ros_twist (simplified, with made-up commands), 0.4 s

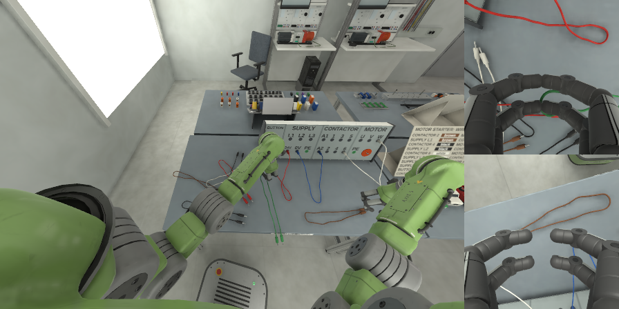R 469 -463 1049, 0 0 -100, 0 100 0, 19, tips 18 -18 131, 18 18 131, -18 18 130, -18 -17 131. L 566 -41 992, 17 -7 -98, -74 -67 -8, 0, tips 18 5 131, 18 -6 131, -18 -6 132, -18 7 132. Base. Head 14 50. Camera 109 17 1652, 62 16 -77, 25 -97 0

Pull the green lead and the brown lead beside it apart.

right_twist: {linear: {x: -0.001, y: 0.000, z: 0.000}, angular: {x: 0.00, y: 0.00, z: 0.00}}
right_gripper: {position: 0.019}
right_thumb: {thumb_x: 0.000, thumb_y: 0.000, thumb_z: 0.000}
right_index: {index_x: 0.000, index_y: 0.000, index_z: 0.000}
right_middle: {middle_x: 0.000, middle_y: 0.000, middle_z: 0.000}
right_ring: {ring_x: 0.000, ring_y: 0.000, ring_z: 0.000}
left_twist: {linear: {x: 0.043, y: 0.041, z: -0.072}, angular: {x: -0.05, y: 0.00, z: 0.01}}
left_gripper: {position: 0.000}
left_thumb: {thumb_x: 0.000, thumb_y: 0.000, thumb_z: 0.000}
left_index: {index_x: 0.000, index_y: 0.000, index_z: 0.000}
left_middle: {middle_x: 0.000, middle_y: 0.000, middle_z: 0.000}
left_ring: {ring_x: 0.000, ring_y: 0.000, ring_z: 0.000}
cmd_vel: {linear: {x: 0.000, y: 0.000}, angular: {z: 0.000}}
head: {pan: 0.00, tilt: 0.00}
